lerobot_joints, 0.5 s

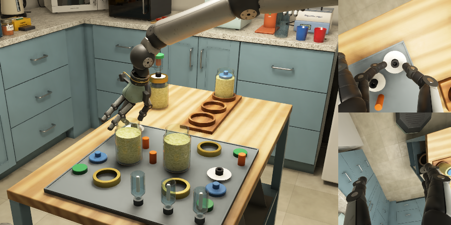R joints -36 135 38 111 -69 29 55, 492 -321 333, 0 0 -100, 0 100 0, 126, tips 0 -75 145, 23 74 147, 0 74 147, -23 74 147. L joints 85 34 -134 35 -37 33 -172, 710 486 54, 24 -6 -97, -28 -96 -1, 34, tips 0 27 145, 23 -103 129, 0 -25 146, -23 -102 129. Torso joints 840. Base. Camera -106 1401 615, 54 -74 -40, -80 -60 1
{"right_j1.pos": -36.1, "right_j2.pos": 134.6, "right_j3.pos": 37.9, "right_j4.pos": 111.4, "right_j5.pos": -69.0, "right_j6.pos": 29.1, "right_j7.pos": 54.7, "right_grip.pos": 100, "right_thumb_x.pos": 0.0, "right_thumb_y.pos": -75.3, "right_thumb_z.pos": 145.1, "right_index_x.pos": 23.0, "right_index_y.pos": 73.6, "right_index_z.pos": 146.7, "right_middle_x.pos": 0.0, "right_middle_y.pos": 73.6, "right_middle_z.pos": 146.7, "right_ring_x.pos": -23.0, "right_ring_y.pos": 73.6, "right_ring_z.pos": 146.7, "left_j1.pos": 84.5, "left_j2.pos": 33.7, "left_j3.pos": -134.4, "left_j4.pos": 35.1, "left_j5.pos": -36.8, "left_j6.pos": 32.5, "left_j7.pos": -172.1, "left_grip.pos": 27, "left_thumb_x.pos": 0.0, "left_thumb_y.pos": 26.9, "left_thumb_z.pos": 145.0, "left_index_x.pos": 23.0, "left_index_y.pos": -102.6, "left_index_z.pos": 129.1, "left_middle_x.pos": 0.0, "left_middle_y.pos": -25.3, "left_middle_z.pos": 146.5, "left_ring_x.pos": -23.0, "left_ring_y.pos": -102.3, "left_ring_z.pos": 129.0, "t1.pos": 839.5, "forward.pos": 0.0, "left.pos": 0.0, "turn_left.pos": 0.0}

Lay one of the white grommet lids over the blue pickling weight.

{"right_j1.pos": -36.1, "right_j2.pos": 134.6, "right_j3.pos": 37.9, "right_j4.pos": 111.5, "right_j5.pos": -69.0, "right_j6.pos": 29.1, "right_j7.pos": 54.7, "right_grip.pos": 100, "right_thumb_x.pos": 0.0, "right_thumb_y.pos": -75.3, "right_thumb_z.pos": 145.1, "right_index_x.pos": 23.0, "right_index_y.pos": 73.6, "right_index_z.pos": 146.8, "right_middle_x.pos": 0.0, "right_middle_y.pos": 73.6, "right_middle_z.pos": 146.8, "right_ring_x.pos": -23.0, "right_ring_y.pos": 73.6, "right_ring_z.pos": 146.8, "left_j1.pos": 81.1, "left_j2.pos": 31.6, "left_j3.pos": -135.0, "left_j4.pos": 30.5, "left_j5.pos": -34.5, "left_j6.pos": 34.4, "left_j7.pos": -171.2, "left_grip.pos": 16, "left_thumb_x.pos": 0.0, "left_thumb_y.pos": 19.4, "left_thumb_z.pos": 145.0, "left_index_x.pos": 23.0, "left_index_y.pos": -102.6, "left_index_z.pos": 129.0, "left_middle_x.pos": 0.0, "left_middle_y.pos": -17.6, "left_middle_z.pos": 146.5, "left_ring_x.pos": -23.0, "left_ring_y.pos": -101.7, "left_ring_z.pos": 129.5, "t1.pos": 839.5, "forward.pos": -0.1, "left.pos": 0.1, "turn_left.pos": 0.0}
